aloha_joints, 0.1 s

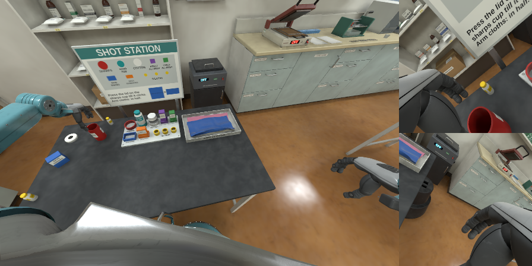R joints 12 111 -35 139 39 -37 75, 357 -377 203, 0 0 -100, 100 -1 0, 62, tips 15 8 124, 21 86 125, 4 85 125. L joints 11 70 -6 72 60 -49 19, 449 659 128, 0 0 -100, -87 -49 0, 76, tips 15 -1 124, 21 -92 125, 4 -92 125. Torso joints 359. Base. Camera 125 17 610, 61 14 -78, 22 -98 0
[0.198, 1.230, -0.107, 1.254, 1.051, -0.857, 0.331, 0.79, 0.015, -0.001, 0.124, 0.021, -0.092, 0.125, 0.004, -0.092, 0.125, 0.208, 1.936, -0.606, 2.428, 0.687, -0.640, 1.313, 0.65, 0.015, 0.008, 0.124, 0.021, 0.086, 0.125, 0.004, 0.085, 0.125, 0.359, 0.000, 0.000, 0.000]

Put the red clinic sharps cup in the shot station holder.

[0.198, 1.229, -0.107, 1.247, 1.054, -0.854, 0.324, 0.80, 0.015, -0.001, 0.124, 0.021, -0.091, 0.125, 0.004, -0.092, 0.125, 0.208, 1.936, -0.606, 2.428, 0.687, -0.640, 1.313, 0.65, 0.015, 0.008, 0.124, 0.021, 0.085, 0.125, 0.004, 0.085, 0.126, 0.359, 0.000, 0.000, 0.000]
